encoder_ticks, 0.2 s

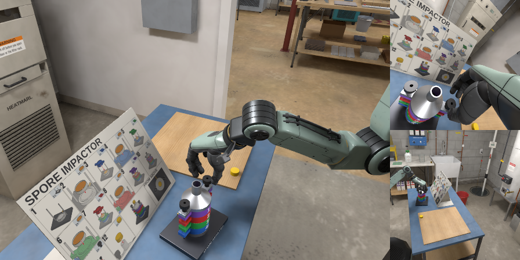R joints -71 -1 116 -29 -91 46, 306 394 968, 0 0 -100, 95 31 0, 35, tips 13 27 149, 31 81 150, 8 81 149, -13 49 80. Torso joints 778. Base. Camera -191 699 1520, 72 -39 -57, -46 -89 3
1237,2041,3368,1721,1012,2572,35,13,27,149,31,81,150,8,81,149,-13,49,80,778,0,0,2048

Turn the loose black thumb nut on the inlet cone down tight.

1206,2065,3342,1708,1004,2601,29,20,33,149,31,80,150,8,80,149,-13,49,80,778,0,0,2048
